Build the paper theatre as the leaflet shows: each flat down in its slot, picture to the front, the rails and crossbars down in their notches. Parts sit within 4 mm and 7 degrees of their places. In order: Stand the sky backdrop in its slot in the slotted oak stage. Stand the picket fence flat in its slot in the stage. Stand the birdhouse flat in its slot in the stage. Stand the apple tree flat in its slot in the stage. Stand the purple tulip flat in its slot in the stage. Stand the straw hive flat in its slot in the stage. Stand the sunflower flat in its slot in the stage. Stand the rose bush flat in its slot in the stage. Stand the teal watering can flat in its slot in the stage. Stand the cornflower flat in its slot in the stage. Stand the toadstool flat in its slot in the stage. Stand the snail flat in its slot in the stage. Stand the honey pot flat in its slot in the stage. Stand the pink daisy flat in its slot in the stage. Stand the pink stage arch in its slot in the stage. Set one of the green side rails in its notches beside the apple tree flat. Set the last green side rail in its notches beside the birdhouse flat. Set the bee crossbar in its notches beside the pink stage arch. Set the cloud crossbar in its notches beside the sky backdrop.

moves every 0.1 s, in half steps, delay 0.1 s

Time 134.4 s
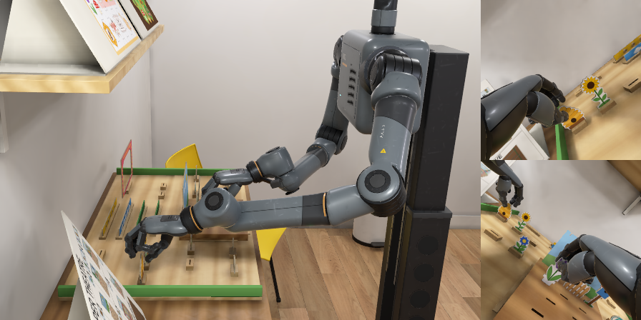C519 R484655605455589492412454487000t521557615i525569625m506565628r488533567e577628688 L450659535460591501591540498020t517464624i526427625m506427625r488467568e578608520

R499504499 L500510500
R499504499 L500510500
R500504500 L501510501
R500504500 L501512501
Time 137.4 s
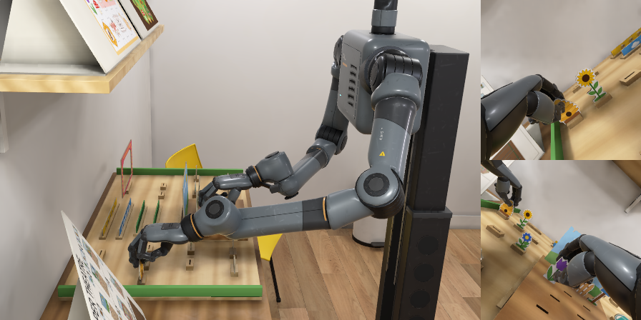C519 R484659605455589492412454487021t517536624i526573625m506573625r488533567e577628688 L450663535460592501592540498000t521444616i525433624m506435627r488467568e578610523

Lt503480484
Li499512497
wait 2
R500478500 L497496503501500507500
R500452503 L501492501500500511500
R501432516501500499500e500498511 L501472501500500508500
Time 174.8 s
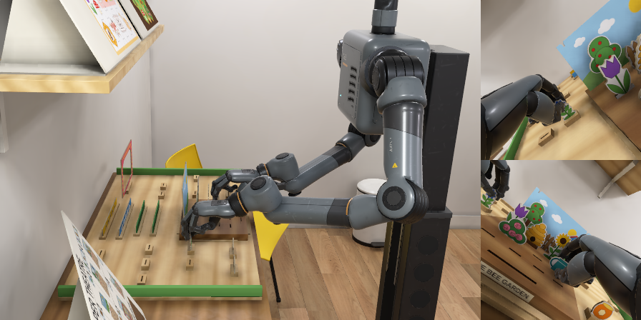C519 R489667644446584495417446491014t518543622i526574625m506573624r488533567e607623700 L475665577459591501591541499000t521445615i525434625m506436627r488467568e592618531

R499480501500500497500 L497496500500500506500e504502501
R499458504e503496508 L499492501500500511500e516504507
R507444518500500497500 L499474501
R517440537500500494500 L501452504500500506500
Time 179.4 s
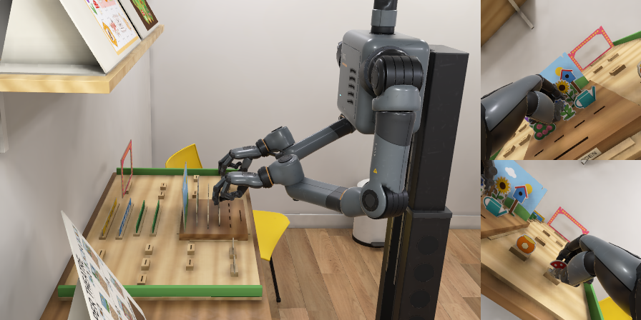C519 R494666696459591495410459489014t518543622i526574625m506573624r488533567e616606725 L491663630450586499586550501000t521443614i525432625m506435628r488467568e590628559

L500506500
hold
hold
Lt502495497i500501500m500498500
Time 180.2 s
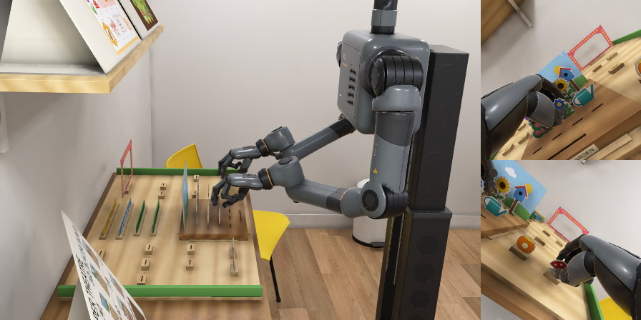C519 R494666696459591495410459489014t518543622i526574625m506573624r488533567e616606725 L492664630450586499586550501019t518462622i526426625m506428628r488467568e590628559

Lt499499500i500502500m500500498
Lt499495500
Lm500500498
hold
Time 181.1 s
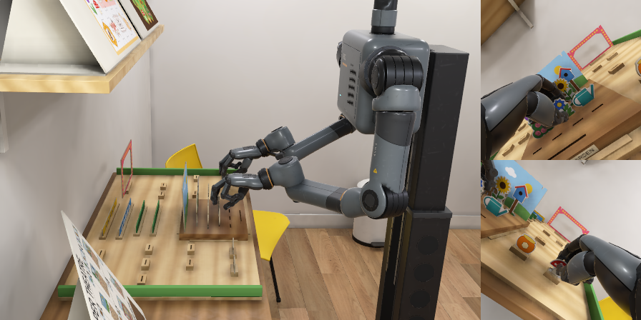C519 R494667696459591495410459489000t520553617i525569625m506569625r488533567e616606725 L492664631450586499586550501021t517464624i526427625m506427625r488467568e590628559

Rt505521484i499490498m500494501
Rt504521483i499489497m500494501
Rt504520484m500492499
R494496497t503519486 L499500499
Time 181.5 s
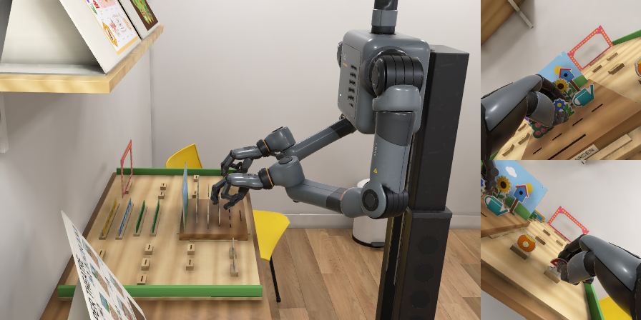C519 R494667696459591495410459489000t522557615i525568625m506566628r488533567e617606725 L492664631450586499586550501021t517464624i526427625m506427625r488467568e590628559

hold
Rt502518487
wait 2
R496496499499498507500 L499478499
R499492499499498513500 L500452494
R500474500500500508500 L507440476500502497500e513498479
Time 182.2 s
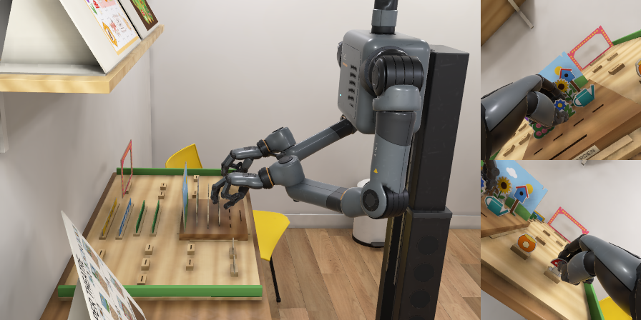C519 R494667696457590494411457488000t521557615i525568625m506565628r488533567e618607723 L492662631450586499586550501021t517464624i526427625m506427625r488467568e590628559

R500450494 L513440451501502496500e521494462
R504436479 L518454425501500496500e533486445
R507434459e494466540 L523472410e543478432
R510444434499500501500e493486518 L524486402500500497500e547470425
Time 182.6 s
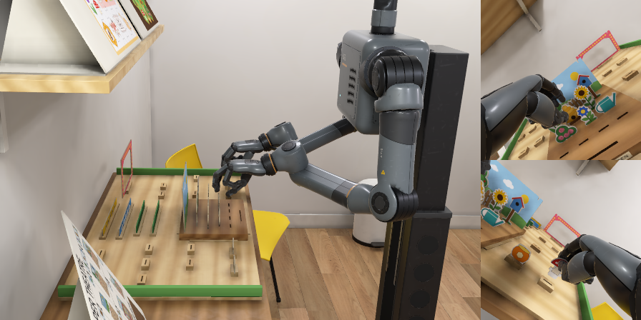C519 R494658694454589494412454488000t520559614i525569625m506567629r488533567e620604725 L494650621452588500588548500021t517464624i526427625m506427625r488467568e595626551

R513460414500500503500e492508497 L524496400500500497500e547464425
R513472405500500503500e492526480 L523502398500500497500e547456425
R513484402e490534467 L521506400500500497500e545450429
R514492401499500501500e489540458 L520512401499500496500e544444434
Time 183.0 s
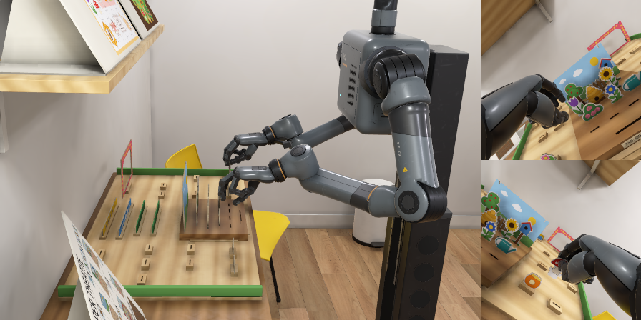C519 R497648677453588494413452488000t520559614i526569625m506567629r488533567e618605726 L499649599454589500589546500021t517464624i526427625m506427625r488467568e606618534

R514498401e492542449 L519516400e542440441
R513502400499498501500e490544442 L516520400500500497500e538440448
R513508400500498503500e490540439 L513524400501500496500e534444458
R511514401e489538438 L509526404e527452468
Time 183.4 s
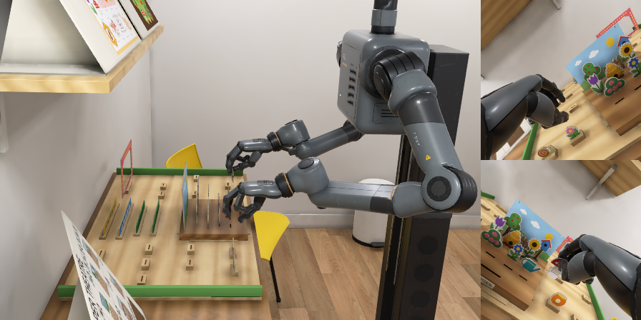C519 R500647656452587494413451489000t520559614i526569625m506567629r488533567e616614715 L503652577456590500590544499021t517464624i526427625m506427625r488467568e615606521

R510516402499498501500e487532436 L503528412500500497500
R509520404e486528435 L500526424
R507522405497500503500e482526436 L499522436500498497500
R507524408 L497516452
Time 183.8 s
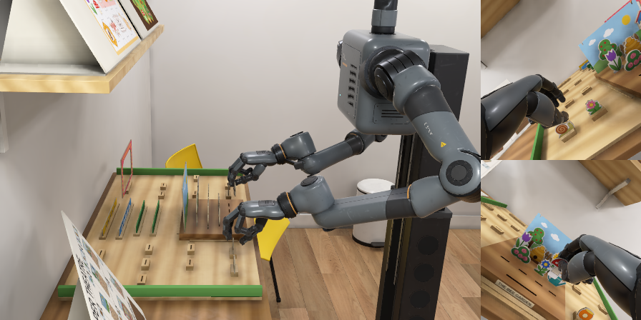C519 R502651634451587494414450488000t520559614i526569625m506567629r488533567e613621700 L504657558458591501591542499021t517464624i526427625m506427625r488467568e620597515

R504522414 L499510467499500499500
R503518426e459516470 L499504484
R504516439e443514494
R501512459500498500500e452510500 L499500501
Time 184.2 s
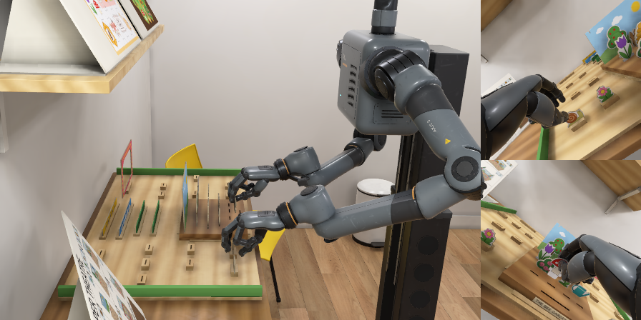C519 R503655615450586493415449489000t520559614i526569625m506567629r488533567e607626689 L504660550459591501591541500021t517464624i526427625m506427625r488467568e621595514

R501508473e470508496
R501504484e486504497
hold
hold
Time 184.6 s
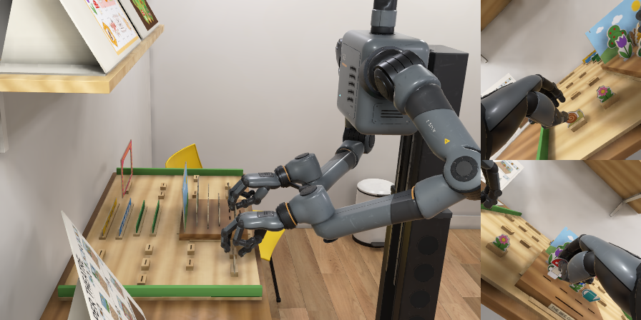C519 R503657608449586493415449489000t520559614i526569625m506567629r488533567e600627689 L504660550459591501591541500021t517464624i526427625m506427625r488467568e621595514

hold
hold
hold
R500502500501502501500 L500502500
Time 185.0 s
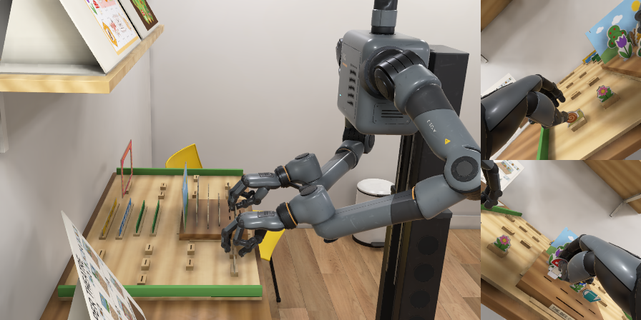C519 R503657608450586493415449489000t520559614i526569625m506567629r488533567e600627689 L504660550459591501591541500021t517464624i526427625m506427625r488467568e621595515

R499504499500506503500 L500506500
R496506499501508504500 L500508500
R496508499501508504500 L500508500
R497510500501508504500 L499508501
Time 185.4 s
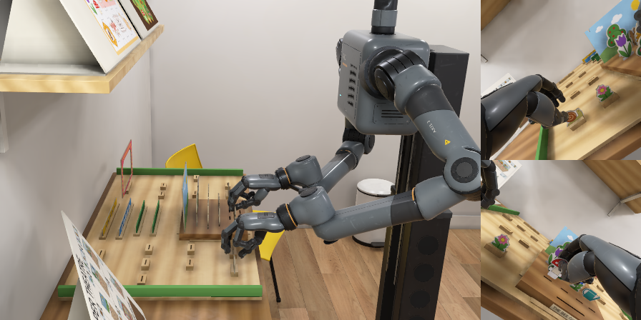C519 R502658608448585495415447491000t520559614i526569625m506567629r488533567e599627687 L504661550459591501591541500021t517464624i526427625m506427625r488467568e621596515

R497508500501510504500 L500508503
R496508499503508503500 L501508501
R494510500 L501508499
R494508500 L500510500
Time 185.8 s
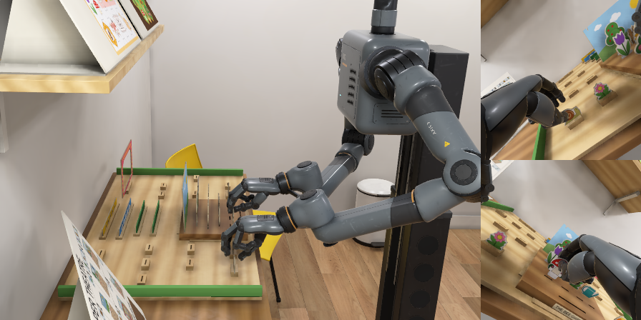C519 R502660608445584500416445496000t520559614i526569625m506567629r488533567e598628684 L504663551459591501591541500021t517464624i526427625m506427625r488467568e621598517

R494508500 L500510500
R494508500 L500508500
R494508500 L500508500
R497506500 L500508500
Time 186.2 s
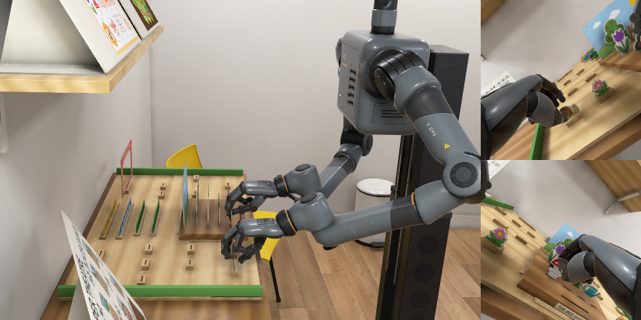C519 R500662608445584500416445496000t520559614i526569625m506567629r488533567e597628684 L504665551459591501591541500021t517464624i526427625m506427625r488467568e622599518

R499504499 L500508500
R500504500 L500508500
R500506500 L500508500
R500508500 L499508501
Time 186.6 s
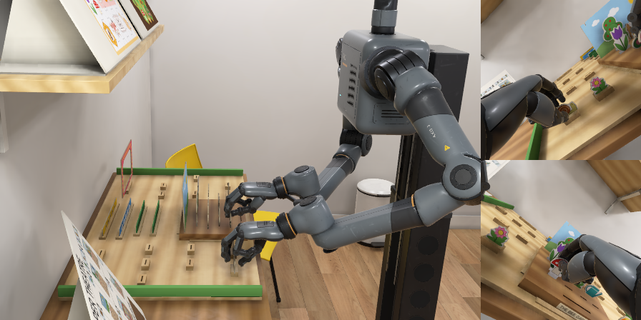C519 R500663608445584500416445496000t520559614i526569625m506567629r488533567e596628684 L504667551459591501591541500021t517464624i526427625m506427625r488467568e622601520

R500510503
R500514503
R500516503 L500500500
R499516504t506514489
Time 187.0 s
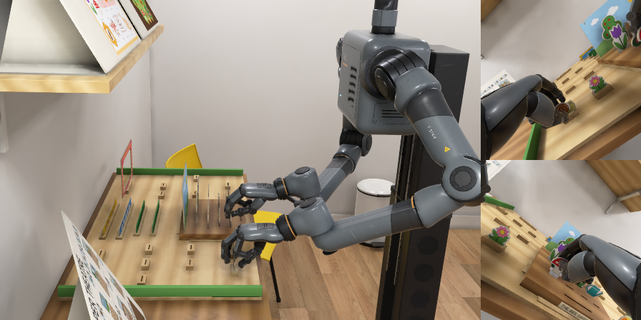C519 R500664607445583500417445496000t520561613i526570625m506568629r488533567e596628684 L504668551459591501591541500021t517464624i526427625m506427625r488467568e622602520

Rt508514490i499488498
hold
Rt508514489i499488497
hold
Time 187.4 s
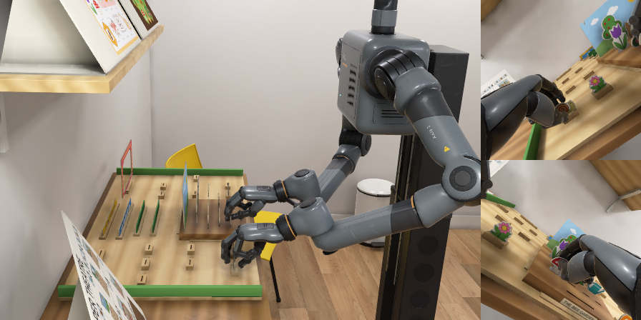C519 R500666608445584500416445496000t522560613i526570625m506568629r488533567e596628684 L504668551459591501591541500021t517464624i526427625m506427625r488467568e622602520

Rt501482509i500504500m500507500
Rt496473511i501507500
Rt492473510i501508500m500507499
Rt492484505i500503501
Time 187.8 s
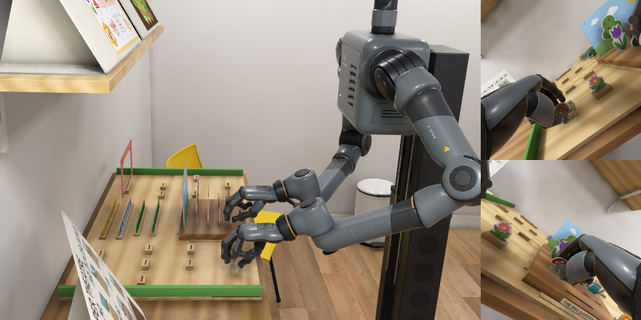C519 R500666608445584500416445496009t524547620i526574625m506572629r488533567e596628684 L504668551459591501591541500021t517464624i526427625m506427625r488467568e622602520

Rt496501500i500498500m500502498
Rt497509498m500500498
Rt497509498i500497499
Rt500506499i500499500m500500499
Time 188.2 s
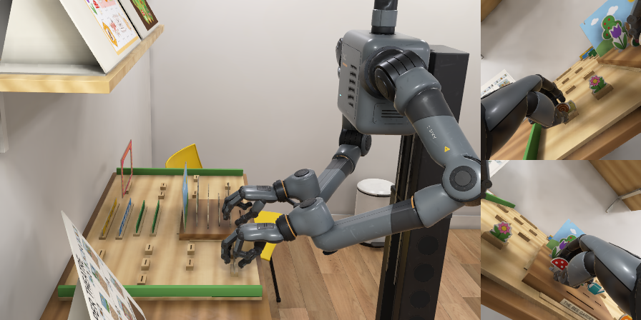C519 R500666608445584500416445496019t516539623i526575625m506575627r488533567e596628684 L504668551459591501591541500021t517464624i526427625m506427625r488467568e622602520

Rt502502500m500501499
Rm500501499
Rm500501499
Rt501500500
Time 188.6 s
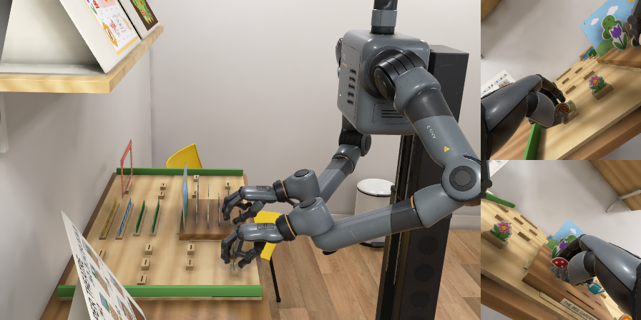C519 R500666608445584500416445496013t517545622i526574625m506576625r488533567e596628684 L504668551459591501591541500021t517464624i526427625m506427625r488467568e622602520

hold
Lt503484495i499505501m500506501
Lt505475489i499509499
Lt505478489i499510498m500506501
Lt504482489i499511497m500507500
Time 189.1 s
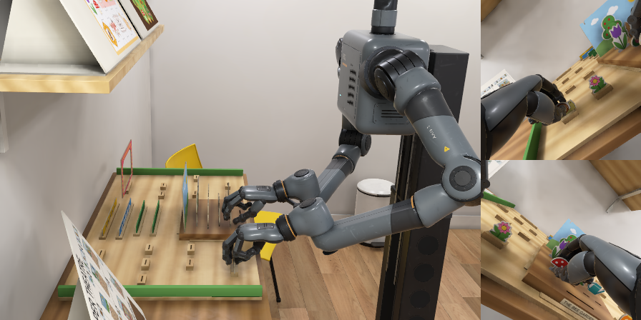C519 R500666608445584500416445496014t518545622i526574625m506576625r488533567e596628684 L504668551459591501591541500000t520449618i525433625m506432626r488467568e622602520

L497498500500500500500t505478484i499510498m500507500
Lt505477482i499510497m500508499
Lm500509498
Li499511497
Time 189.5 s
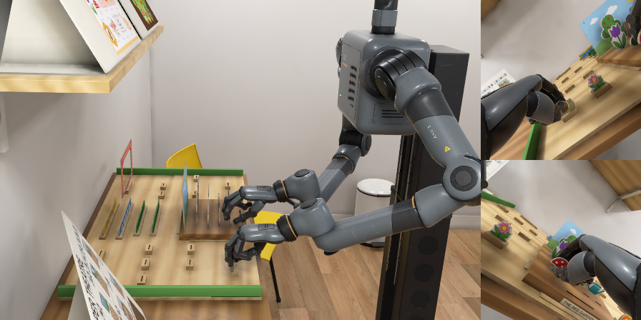C519 R500666608445584500416445496014t518545622i526574625m506576625r488533567e596628684 L504668551460592501592540500000t521444615i525433625m506435627r488467568e622601520

Lt504481485
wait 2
R499480501 L494494503501500507500
R499456504500498497500 L499490501500500511500
R496440521499498496500e500498525 L499472501
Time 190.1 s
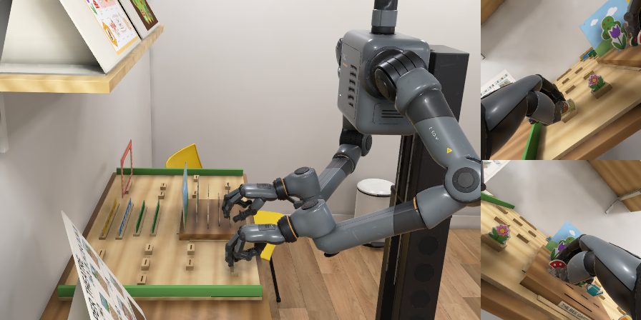C519 R500663608445584500416445496014t518545622i526574625m506576625r488533567e596628684 L504668551457590501590543500000t521444615i525433625m506436628r488467568e624603523

R494438542499498496500e494496545 L497448506499500504500
R491454565500498494500e517492548 L499436527
R490476586500498494500e534486551 L501434549
R490490595500498494500e531482562 L504446575501498501500
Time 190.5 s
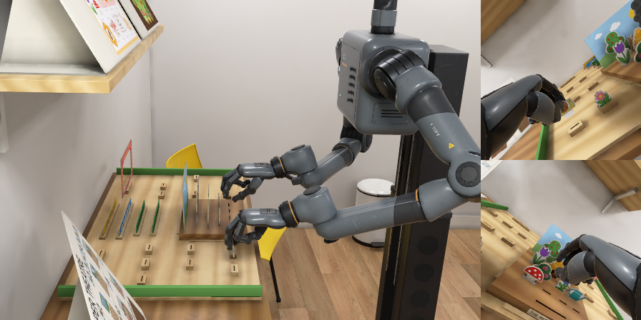C519 R499652619449586498414449495014t518545622i526574625m506576625r488533567e598627691 L504657554454589500589546499000t521443614i525432625m506435628r488467568e625599520

R490498598500498494500e521478569 L508460593
R490504598499498496500e517474571 L508472602500500503500
R490508598499498496500e518468569 L508482605
R491510596500498494500e518464566 L508492605
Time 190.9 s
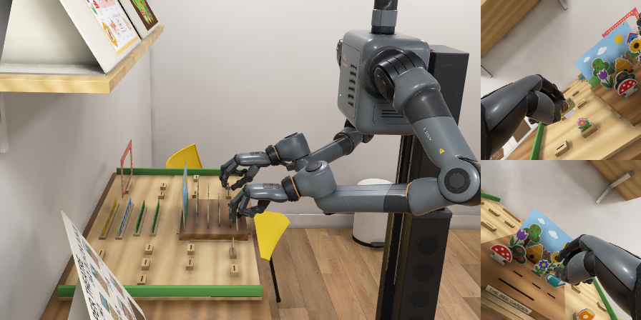C519 R497652640453588496412452493014t518545622i526574625m506576625r488533567e604622706 L506649574453588500588547500000t521442613i525432625m506435628r488467568e621602520

R494512596500498494500e517460565 L510498606
R496516592501500496500e515460558 L510508606500502503500
R496518586501500496500 L506514605
R494518574499498496500 L497522599501500501500
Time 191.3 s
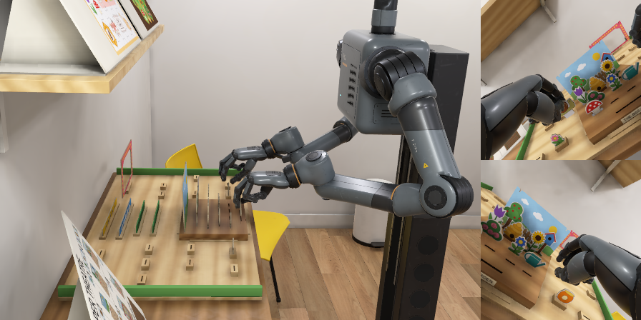C519 R496655660456590496411456492014t518545622i526574625m506576625r488533567e607614720 L508649597452588500588548500000t521442613i525432625m506435628r488467568e617614532

R494514559500498497500 L490530592501500501500
R496510544500500497500 L484532575e463532554
R496506530 L482530558
R499504516 L482526541
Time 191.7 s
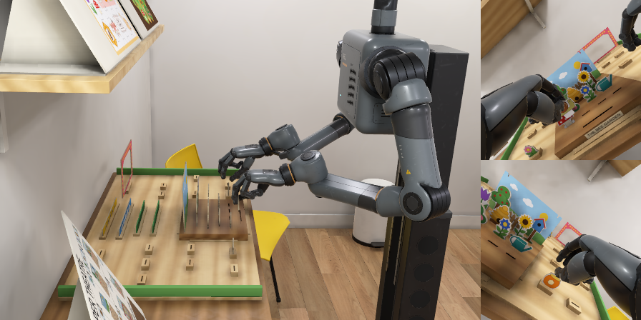C519 R495657672458591495410458491014t518545622i526574625m506576625r488533567e609608727 L505655616451587500587549500000t521442613i525432625m506435628r488467568e610623547

L487518527
L493508513
hold
hold
